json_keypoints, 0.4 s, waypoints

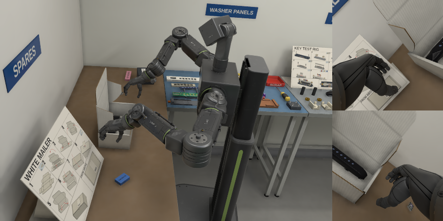R 477 -136 919, 16 10 -98, 98 11 17, 54, tips 13 6 105, 18 72 105, 3 73 105, -11 73 102, -23 75 92. L 474 296 937, 21 -2 -98, -98 7 -21, 45, tips 13 -11 104, 18 -68 105, 3 -68 106, -11 -68 102, -23 -71 91. Base. Camera 185 1311 1709, 6 -86 -51, -99 -12 8
{"right": {"points": [458.0, -148.8, 1036.7, 440.5, -140.6, 912.6, 513.0, -132.2, 925.0], "thumb": [12.6, 5.9, 104.6], "index": [18.0, 72.5, 105.5], "middle": [3.2, 72.7, 105.4], "ring": [-10.5, 73.1, 102.3], "little": [-23.0, 74.7, 91.8]}, "left": {"points": [449.1, 298.0, 1054.4, 442.6, 298.0, 930.3, 505.7, 293.8, 943.8], "thumb": [12.5, -10.8, 104.4], "index": [17.6, -68.2, 105.4], "middle": [3.3, -68.1, 105.6], "ring": [-10.9, -68.1, 102.2], "little": [-22.8, -70.8, 91.3]}, "base": [0.0, 0.0, 0.000]}

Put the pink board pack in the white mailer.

{"right": {"points": [508.1, -282.1, 1029.1, 483.6, -295.4, 906.7, 556.9, -286.5, 913.5], "thumb": [12.7, 5.5, 104.5], "index": [18.0, 72.7, 105.5], "middle": [3.3, 72.8, 105.4], "ring": [-10.5, 73.0, 102.3]}, "left": {"points": [449.3, 297.5, 1054.3, 442.3, 297.8, 930.1, 506.1, 293.6, 943.7], "thumb": [12.6, -11.0, 104.9], "middle": [3.3, -67.9, 105.5], "ring": [-10.8, -68.0, 102.0], "little": [-22.8, -70.9, 91.3]}, "base": [-0.2, 0.0, 0.000]}
